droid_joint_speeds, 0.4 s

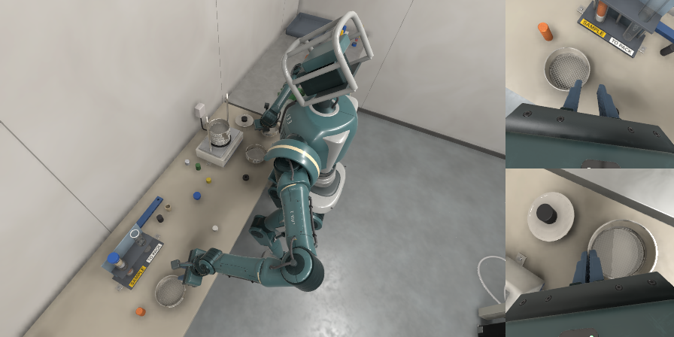R joints 57 51 -100 129 -152 98 136, 336 -250 32, 34 -38 -86, -76 -64 -1, 3. L joints 76 119 -113 114 -121 23 33, 270 587 90, 53 19 -82, 33 -94 -1, 30. Torso joints 394. Base. Camera -27 731 1085, 22 -55 -81, -90 -43 4

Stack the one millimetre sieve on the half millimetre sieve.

[0.20, 0.03, 0.21, 0.28, 0.30, 0.26, -0.12, 1.00, 0.00, 0.00, 0.00, 0.00, 0.00, 0.00, 0.00, 0.73, 0.000, 0.000, 0.000, 0.000]
